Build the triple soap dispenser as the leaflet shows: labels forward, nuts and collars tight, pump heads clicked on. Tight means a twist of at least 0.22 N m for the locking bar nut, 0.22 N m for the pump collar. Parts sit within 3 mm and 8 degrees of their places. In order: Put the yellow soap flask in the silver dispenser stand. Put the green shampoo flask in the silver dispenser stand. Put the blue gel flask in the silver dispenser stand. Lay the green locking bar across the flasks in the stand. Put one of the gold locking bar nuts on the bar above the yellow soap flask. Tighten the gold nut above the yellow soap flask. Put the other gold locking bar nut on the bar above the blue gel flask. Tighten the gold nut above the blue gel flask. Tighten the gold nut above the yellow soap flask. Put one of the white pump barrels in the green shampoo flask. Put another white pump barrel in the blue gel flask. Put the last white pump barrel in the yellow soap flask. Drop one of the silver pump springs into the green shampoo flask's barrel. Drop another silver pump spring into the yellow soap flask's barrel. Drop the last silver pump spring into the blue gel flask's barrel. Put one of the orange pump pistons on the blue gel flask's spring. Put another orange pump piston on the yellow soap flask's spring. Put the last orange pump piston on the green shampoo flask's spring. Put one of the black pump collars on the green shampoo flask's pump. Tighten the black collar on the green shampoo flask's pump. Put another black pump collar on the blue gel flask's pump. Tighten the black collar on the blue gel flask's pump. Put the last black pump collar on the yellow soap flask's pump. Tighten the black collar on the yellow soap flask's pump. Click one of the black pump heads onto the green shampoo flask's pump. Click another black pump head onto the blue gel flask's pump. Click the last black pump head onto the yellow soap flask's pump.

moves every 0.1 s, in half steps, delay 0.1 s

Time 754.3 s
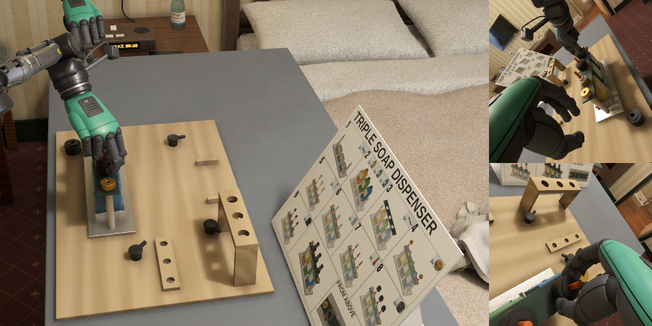C535 R442691524500600501562501421028t515525624i524568625m507569625r489542556l478542551e409622461 L418676602517596477465528589020t515471625i524436625m506436626r490460566l479461559e323657641

R500500500497604501500e498514569
R500500500497602501500e495512558
R500500500499586502500
R500500500499564502500e492502532
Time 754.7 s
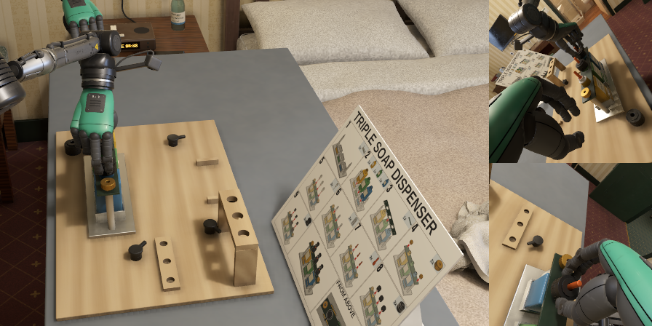C535 R442691523500600500492500400028t515525624i524568625m507569625r490542556l478542551e409625475 L418676602518596477465528589020t515471625i524436625m506436626r490460566l479461559e323656641

R500500500500536500500
hold
hold
hold
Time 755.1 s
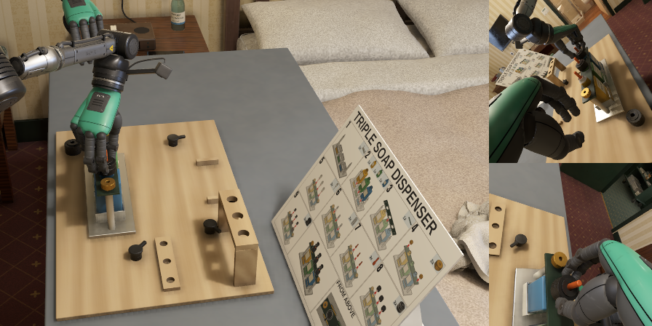C535 R442691523500600500470500405028t515525624i524568625m507569625r489542556l478542551e408626479 L418676602518596477465528589020t515471625i524436625m506436626r490460566l479461559e323656641

Rt502511497i499494498m499494498r500501500
Rt501504499i500498499m500498499
Rt500499500i500501500m500501500r500499500
Rt500499500i500501500r500499500
Rt500498500i500502500m500502500
Rt500498500i500502500m500502500
Rt500496500i500503500m500504500
Rt500498500m500502500
R500498500500496500500m500502500l500500501
